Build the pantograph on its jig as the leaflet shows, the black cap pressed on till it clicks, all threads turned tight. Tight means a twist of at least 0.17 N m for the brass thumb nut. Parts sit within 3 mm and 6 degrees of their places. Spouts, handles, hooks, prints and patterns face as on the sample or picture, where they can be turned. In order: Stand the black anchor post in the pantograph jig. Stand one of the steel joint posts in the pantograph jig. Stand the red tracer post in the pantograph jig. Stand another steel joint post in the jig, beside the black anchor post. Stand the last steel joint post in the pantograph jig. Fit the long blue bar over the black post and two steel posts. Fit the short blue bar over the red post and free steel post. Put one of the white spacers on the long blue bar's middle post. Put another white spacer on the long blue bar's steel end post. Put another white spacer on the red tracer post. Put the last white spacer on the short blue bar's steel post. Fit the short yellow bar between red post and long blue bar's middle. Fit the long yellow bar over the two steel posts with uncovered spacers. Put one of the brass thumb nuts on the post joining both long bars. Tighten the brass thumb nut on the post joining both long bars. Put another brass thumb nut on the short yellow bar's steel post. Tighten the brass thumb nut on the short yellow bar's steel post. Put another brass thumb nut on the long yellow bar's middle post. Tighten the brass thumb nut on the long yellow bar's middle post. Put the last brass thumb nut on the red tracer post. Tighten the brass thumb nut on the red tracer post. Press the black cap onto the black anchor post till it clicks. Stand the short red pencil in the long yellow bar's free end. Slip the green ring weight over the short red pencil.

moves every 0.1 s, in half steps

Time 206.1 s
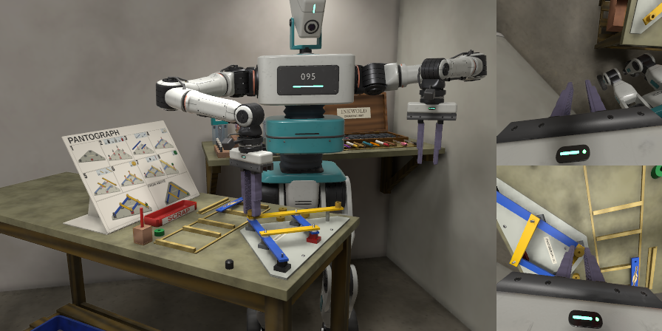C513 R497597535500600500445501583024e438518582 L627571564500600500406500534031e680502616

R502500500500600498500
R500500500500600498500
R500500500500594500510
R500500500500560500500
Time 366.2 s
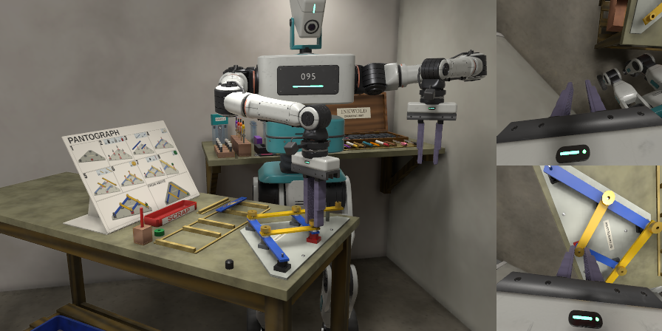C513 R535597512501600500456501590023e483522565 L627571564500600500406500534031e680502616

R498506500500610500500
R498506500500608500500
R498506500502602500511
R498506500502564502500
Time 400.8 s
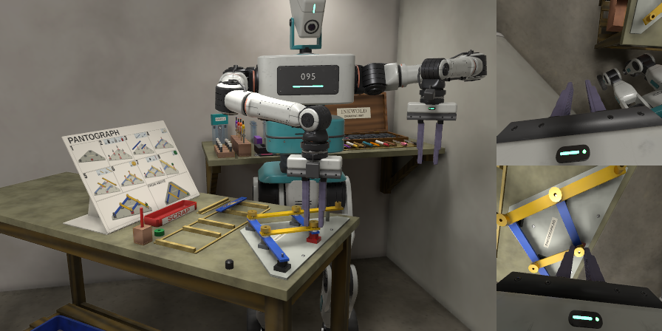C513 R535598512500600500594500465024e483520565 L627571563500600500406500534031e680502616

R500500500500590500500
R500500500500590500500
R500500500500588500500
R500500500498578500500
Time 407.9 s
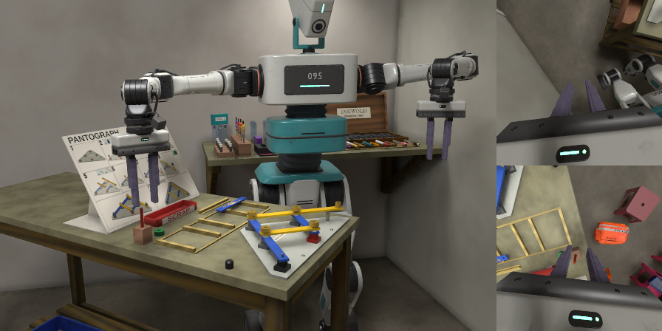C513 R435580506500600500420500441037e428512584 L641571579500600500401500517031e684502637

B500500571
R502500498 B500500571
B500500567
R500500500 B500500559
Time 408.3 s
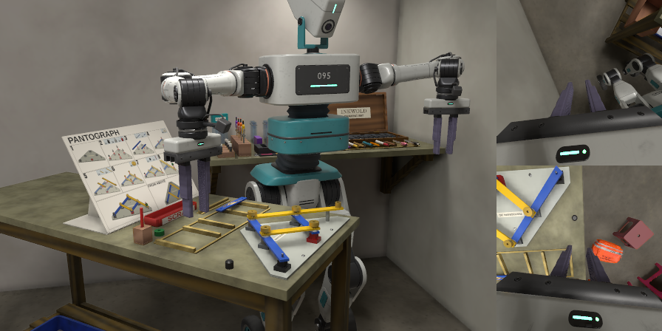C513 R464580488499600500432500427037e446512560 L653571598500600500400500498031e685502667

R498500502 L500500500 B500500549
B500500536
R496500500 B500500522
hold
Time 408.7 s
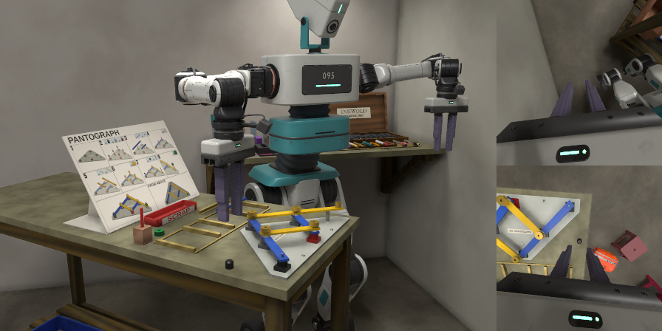C513 R484580479499600500441500419037e457512549 L659571611500600500401500487031e682502683

R496500500 L498500498
hold
R500500500500500498500
hold
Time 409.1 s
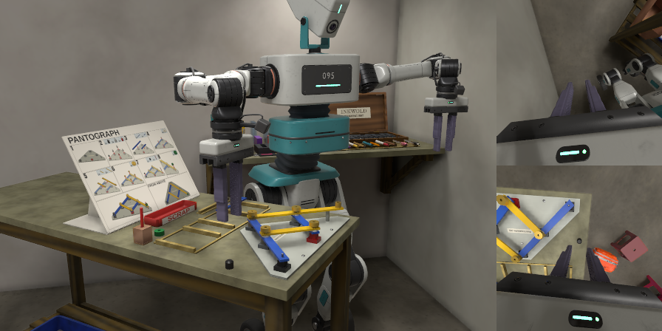C513 R483580480500600500441500419037e457512550 L659571611500600500401500487031e682502682

hold
R500512500
R500528500
R498548500
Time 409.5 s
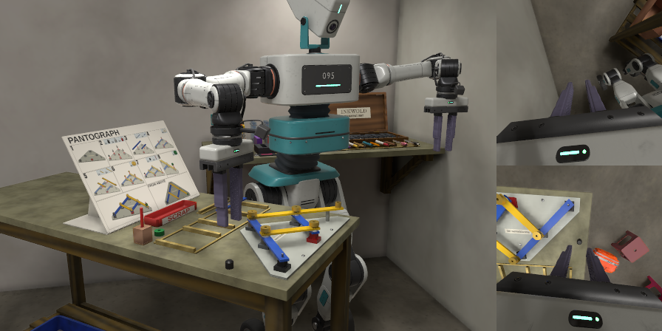C513 R483583480500600500441500419037e457513550 L659571611500600500401500487031e682502682

R498564500
R498570502
R498568502
R500552500
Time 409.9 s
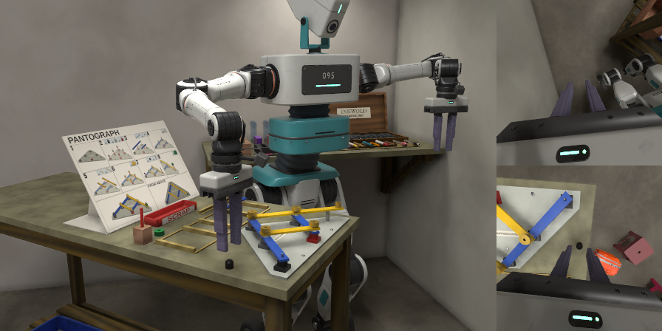C513 R483597480500600500441500419037e458518550 L659571611500600500401500487031e682502682

R500536500
R500518500
hold
hold
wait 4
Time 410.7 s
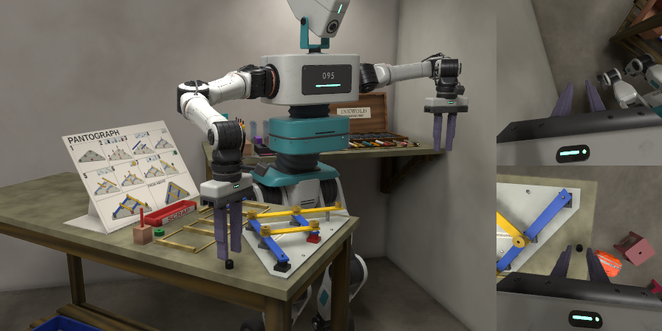C513 R483602480500600500441500419037e458520549 L659571611500600500401500487031e682502682

R500512500
R498526500
R498534500
R500530500
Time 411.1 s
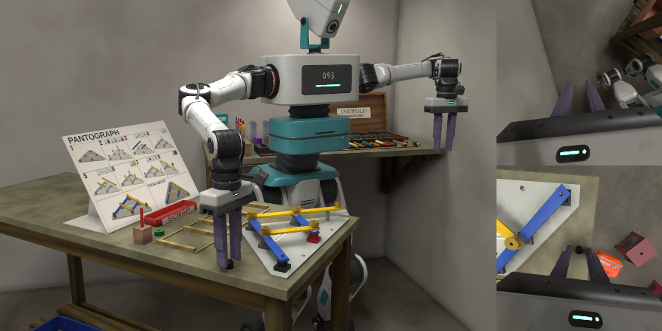C513 R482607480500600500441500419037e459521549 L659571611500600500401500487031e682502682

R502518500
hold
hold
R498500500500500500463
hold
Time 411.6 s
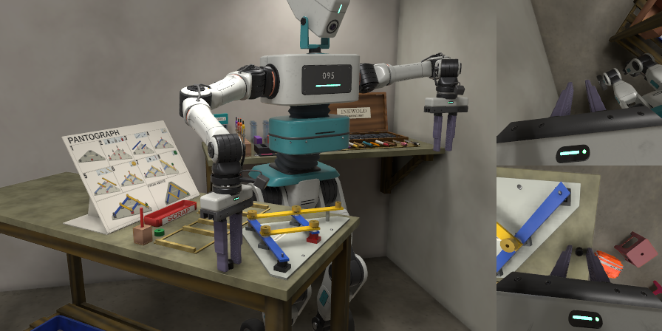C513 R483609480500600500441500419037e460522549 L659571611500600500401500487031e682502682

hold
hold
hold
hold
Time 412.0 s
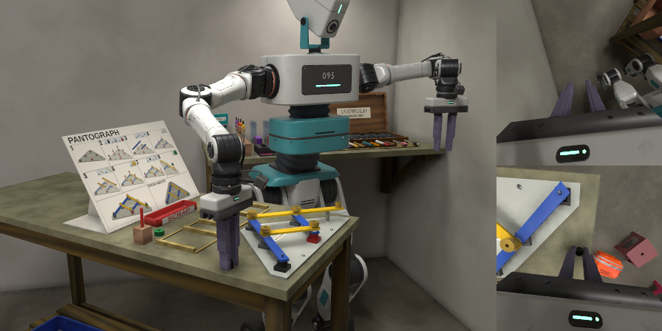C513 R482609480500600500441500419018e460522549 L659571611500600500401500487031e682502682

hold
hold
R500484500
R502466500
R510442497500502500500
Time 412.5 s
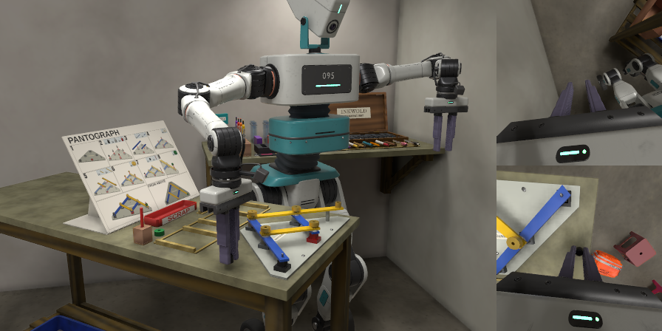C513 R483604480500600500441500419018e459521549 L659571611500600500401500487031e682502682

R522430496500504500500
R543432491500508500500
R569448485502512500500
R587470479502514500500
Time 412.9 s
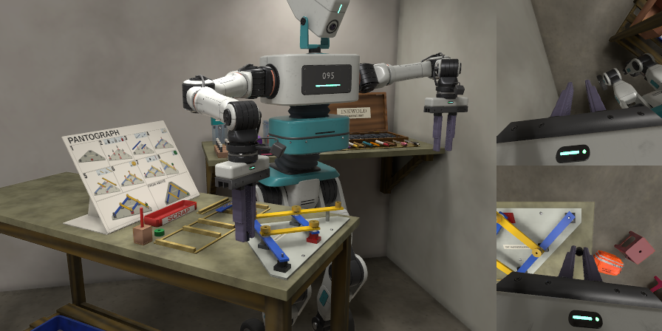C513 R494591477501600501435501424018e463517547 L659571611500600500401500487031e682502682

R593492479500516502500
R585510482498514500500
R571520485498512500500
R541528491
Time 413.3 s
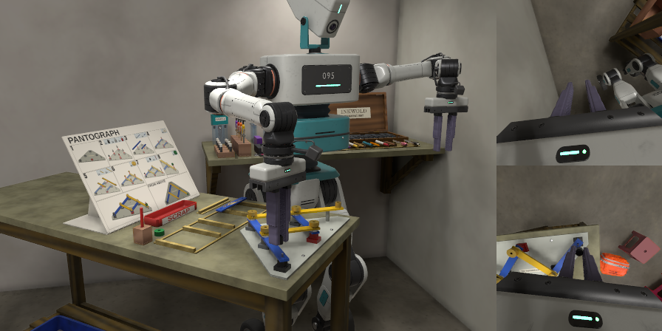C513 R511593474500600500428500431018e477518541 L659571611500600500401500487031e682502682

R516530497
R502518498
R500506498
R500500500
hold
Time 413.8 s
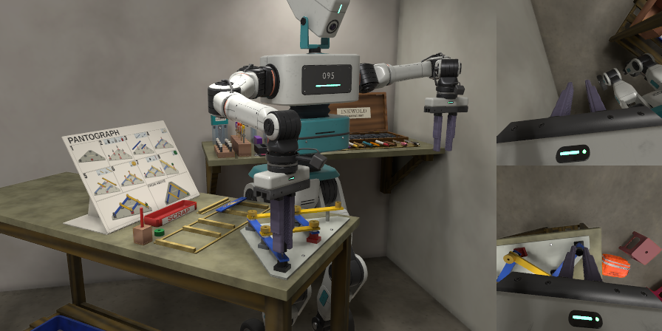C513 R512596473500600500428500431018e480520541 L659571611500600500401500487031e682502682

hold
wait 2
R500502500
R498506500
R498510502502500498500
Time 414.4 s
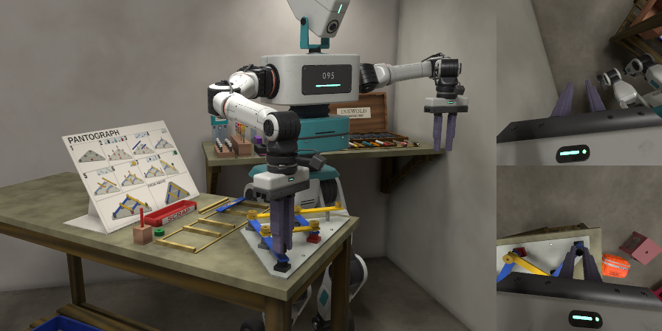C513 R512597473500600500428500430018e480520541 L659571611500600500401500487031e682502682

R500510500
R500510500
R500510500
R500510500
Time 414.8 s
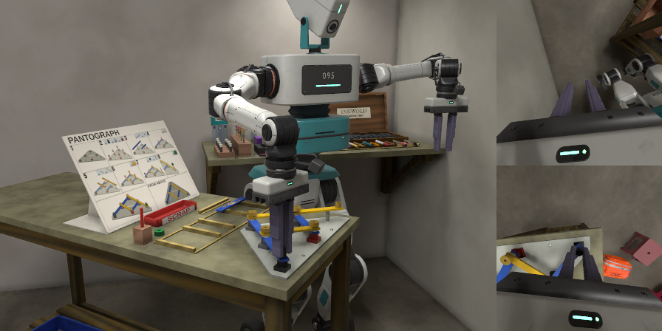C513 R512599473501600501428501431018e480521541 L659571611500600500401500487031e682502682

R500510500
R500510500
R500512500
R500514500
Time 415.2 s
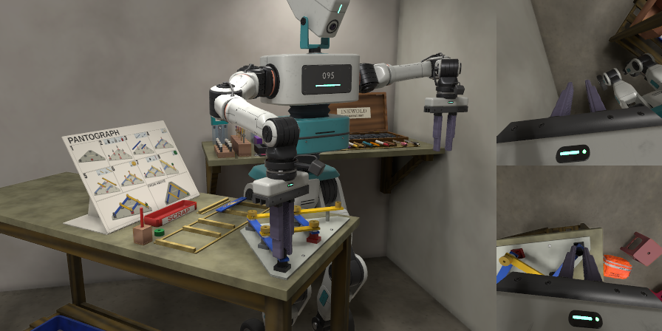C513 R512600473501600500428501431018e481521541 L659571611500600500401500487031e682502682

hold
hold
R498518502
R498522502
R498526502
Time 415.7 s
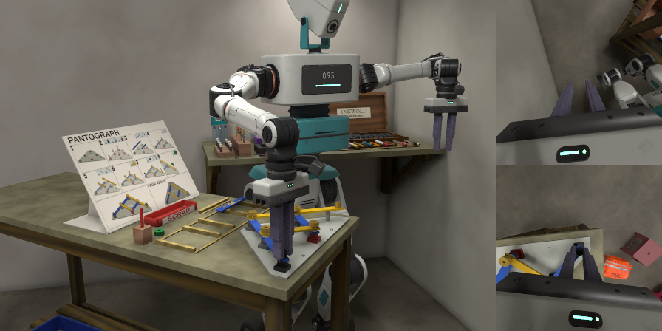C513 R512600473501600500428501431018e481522541 L659571611500600500401500487031e682502682

R498528500
hold
hold
hold
R498514502
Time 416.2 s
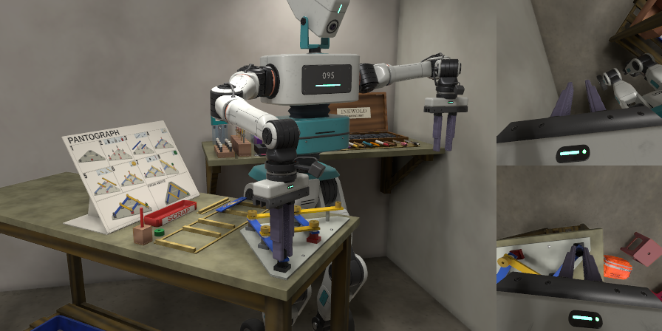C513 R512601473501600500428501431018e481522540 L659571611500600500401500487031e682502682

R498506502500500502511
hold
hold
hold
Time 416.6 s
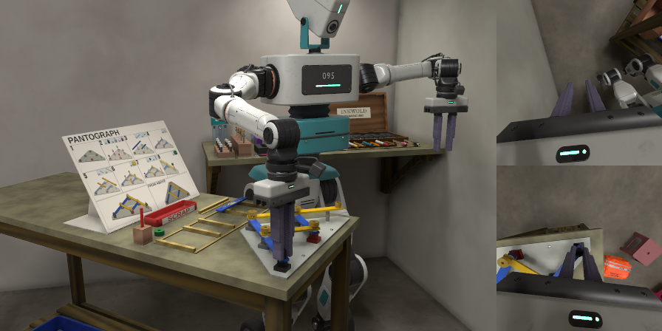C513 R512601473500600500428500431018e480522541 L659571611500600500401500487031e682502682

hold
R500504504502500500500
hold
hold
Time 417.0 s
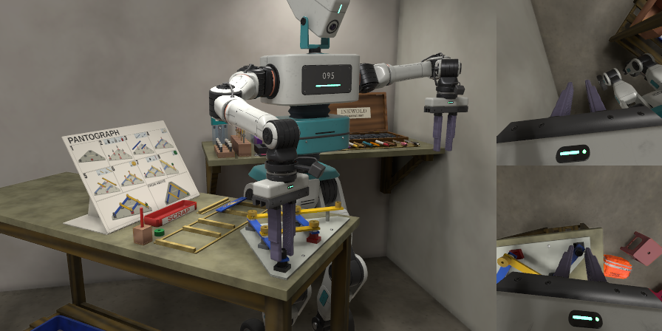C513 R512601473500600500428501431029e480522541 L659571611500600500401500487031e682502682

R500486500
R498464502
R492434505
R479416512
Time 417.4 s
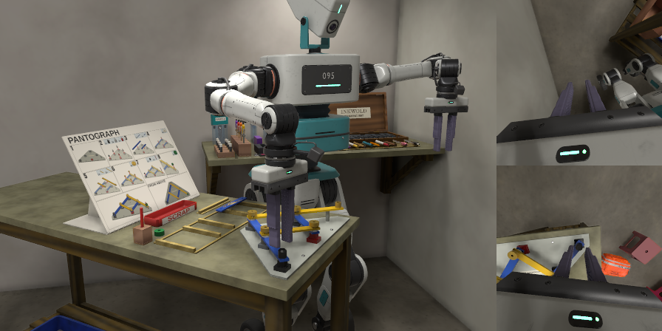C513 R511591474500600500428500431029e478518541 L659571611500600500401500487031e682502682

R452420524500502500500e437460517
R429438538e416468530
R411464549502502500500e407480541
R406484551502504500500
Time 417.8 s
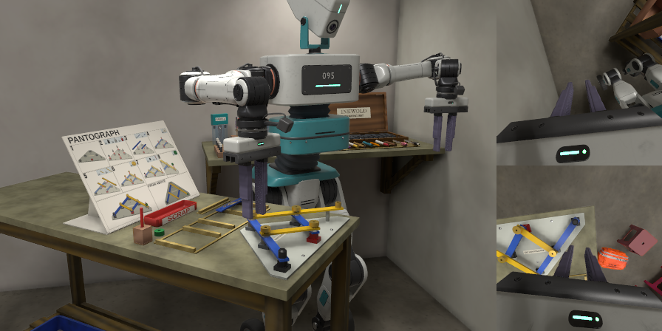C513 R497580481500600500427500432029e461512547 L659571611500600500401500487031e682502682

R404494551
R404498553502502500500
R402502554502502500500
R402502552500504500500
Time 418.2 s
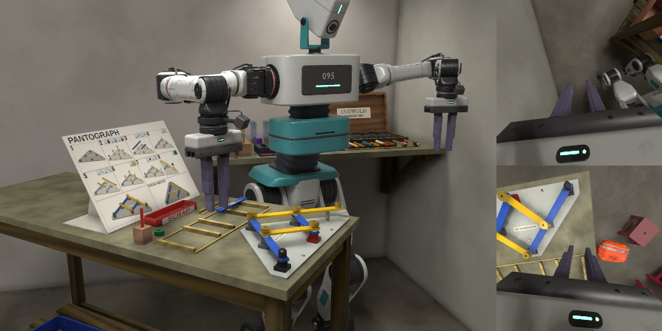C513 R473579494501600500425500434029e443511561 L659571611500600500401500487031e682502682

R402500554
R402500554502504502497
R402500552
R404500551502502500500
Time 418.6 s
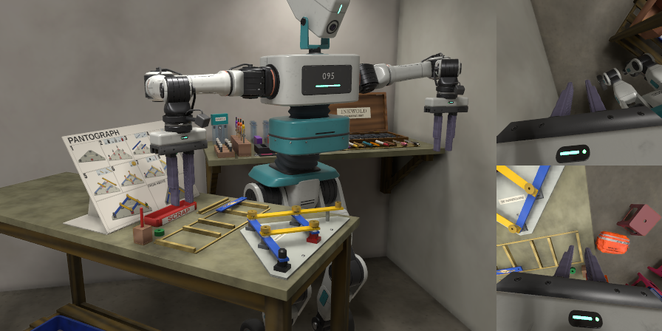C513 R452579506500600500424500435026e431511576 L659571611500600500401500487031e682502682

R404500553500502500500
R404502553500504500500
R405508549
R415514545
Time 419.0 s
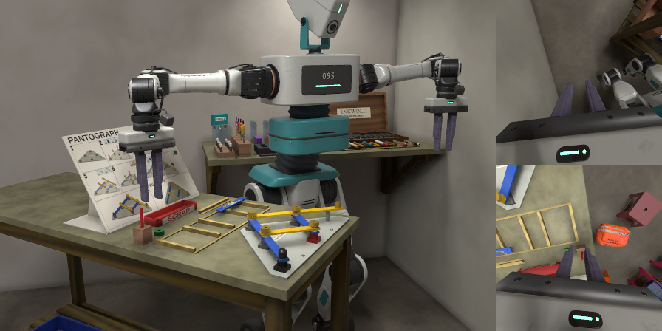C513 R431580517500600500423500437026e424510591 L659571611500600500401500487031e682502682

R442522530502502502500
R471526516e495504512
R488518505e496508506
R496506500
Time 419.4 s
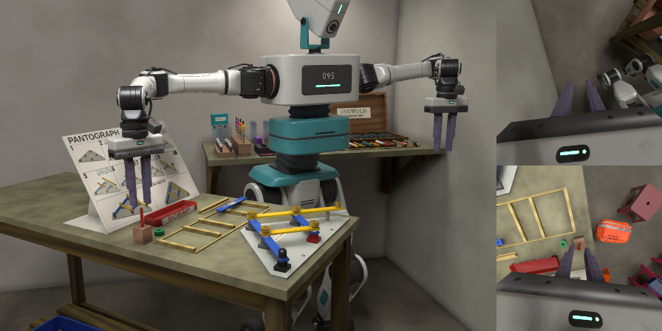C513 R425584520500600500422500437026e423510595 L659571611500600500401500487031e682502682

hold
hold
hold
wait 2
R502518500
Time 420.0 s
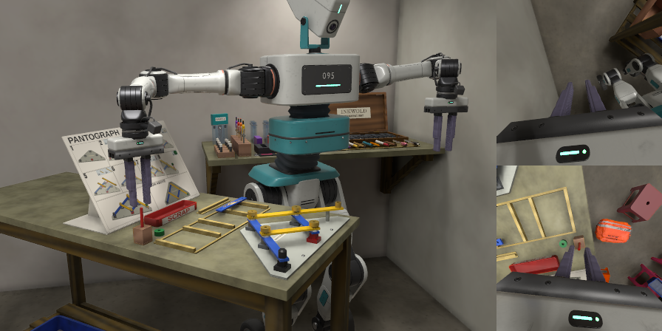C513 R425584520500600500422500437026e423510595 L659571611500600500401500487031e682502682

R502534500498500500500
R502540500
R500538500
R500522500
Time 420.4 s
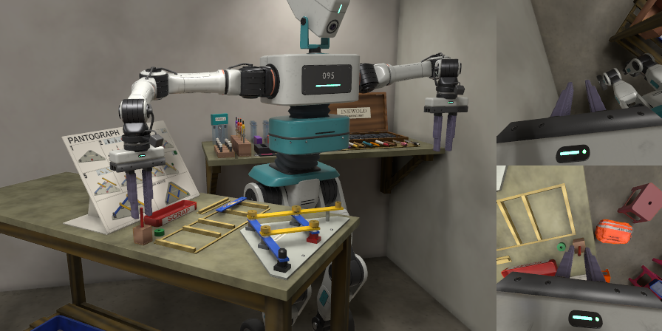C513 R425593520500600500422500437026e423510594 L659571611500600500401500487031e682502682

R500508500
R500500500
R500500500500500500474
hold
hold
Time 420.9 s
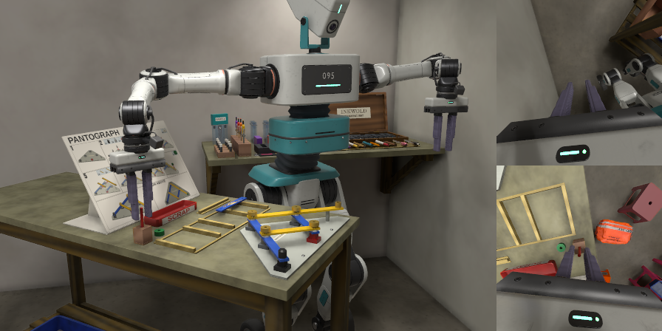C513 R425593520500600500422500437024e423510594 L659571611500600500401500487031e682502682

hold
hold
hold
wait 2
R500482500
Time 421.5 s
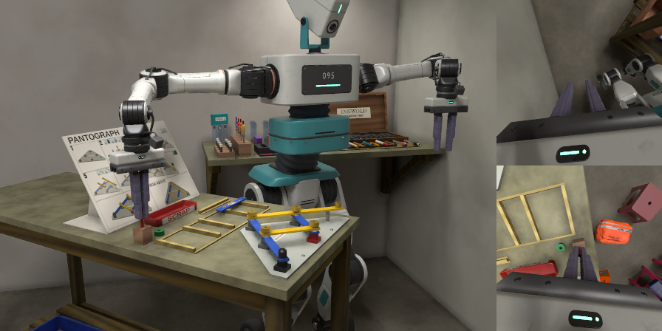C513 R425593520499600499422499437006e423510594 L659571611500600500401500487031e682502682

R500462500
R502436502
R508418503
R539422509500502498500
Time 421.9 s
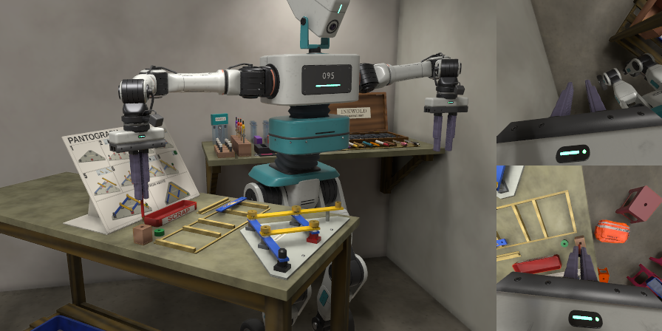C513 R427578521500600499422499438006e423509596 L659571611500600500401500487031e682502682

R569440515e496506504
R592464519502502500500
R602484522502504500500
R604496524
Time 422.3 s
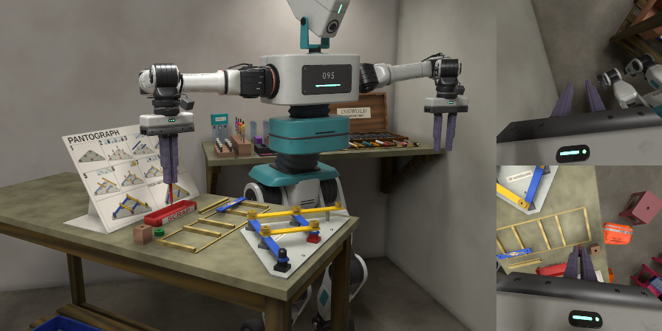C513 R447571525499600499420499439006e423510597 L659571611500600500401500487031e682502682

R604498524500502498500
R604500524500502498500
R606500524502504498500
R606500522
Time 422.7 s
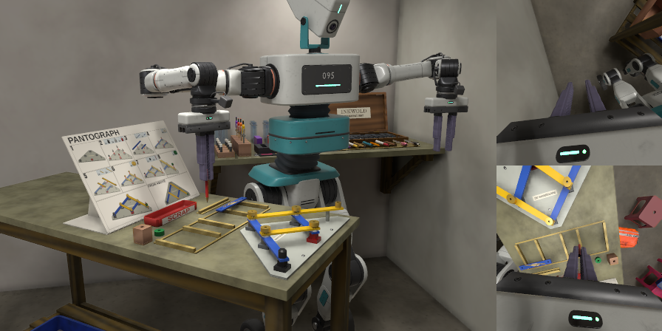C513 R467571530500600499419499441006e424509592 L659571611500600500401500487031e682502682

R604500522
R604500524500502500500
R604500524500504500500
R604500522500504498500
